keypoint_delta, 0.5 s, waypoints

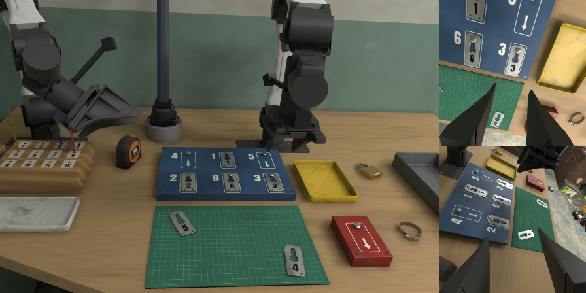R -157 303 668, 84 53 -13, 24 -56 -79, 75. L 146 355 661, -1 100 0, 99 1 11, 50. Camera 478, 3 48 88, 100 -5 0

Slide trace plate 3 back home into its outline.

done
